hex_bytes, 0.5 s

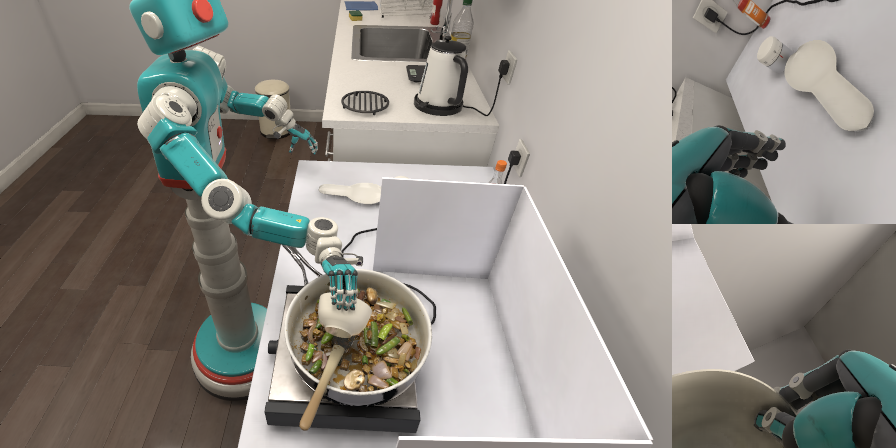R 28 561 425, 9 52 -85, 35 -81 -46, 0, tips 10 26 82, 14 33 83, 3 32 82, -8 28 80, -17 30 72. L -101 698 1136, 0 100 0, -100 0 5, 63, tips 10 8 81, 14 -69 82, 3 -70 83, -8 -70 80, -19 -69 68. Camera 813, 1 66 75, 100 -1 0

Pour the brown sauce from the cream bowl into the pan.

85585F6DE5A07566C5FFF800800800800800800800800800800800800800800800800800800800800800000800800800800800800800800800800800800800800800
